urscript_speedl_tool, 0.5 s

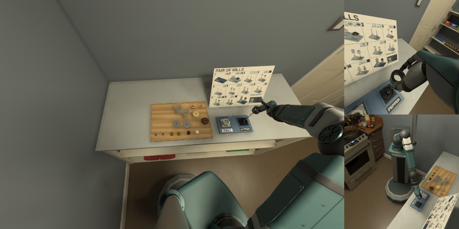R 520 672 396, -18 94 29, 85 0 53, 25, tips 14 18 125, 15 73 125, 7 45 63. Base. Head 62 62. Camera 885, 0 88 47, 100 0 0

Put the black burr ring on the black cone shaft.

speedl(in_tool([-0.042, -0.001, 0.119, 0.01, -0.01, -0.02]), a=5)
rq_move(228)
set_thumb([0.000, 0.000, 0.000])
set_index([0.000, 0.000, 0.000])
set_middle([0.000, 0.000, 0.000])
set_base([0.000, 0.000, 0.000])
set_head([0.00, 0.00])
